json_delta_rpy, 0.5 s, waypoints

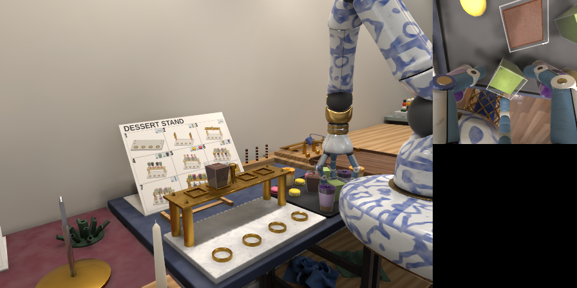R 327 -68 72, 0 0 -100, -34 -94 0, 67, tips 0 -41 146, 36 21 147, -36 21 147. Base. Camera -152 753 399, 78 -58 -22, -61 -79 -4

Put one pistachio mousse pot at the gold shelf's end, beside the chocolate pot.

{"arm": {"position": {"x": 1.0, "y": 2.1, "z": -2.7}, "rotation": {"roll": 0.0, "pitch": -0.2, "yaw": 0.0}, "grip": 0.45, "thumb": {"thumb_x": 0.0, "thumb_y": 2.0, "thumb_z": 1.0}, "index": {"index_x": -3.0, "index_y": -2.0, "index_z": 0.0}, "middle": {"middle_x": 3.0, "middle_y": -1.0, "middle_z": 0.0}}, "base": {"forward": 0.2, "left": -0.1, "turn_left": 0.0}}
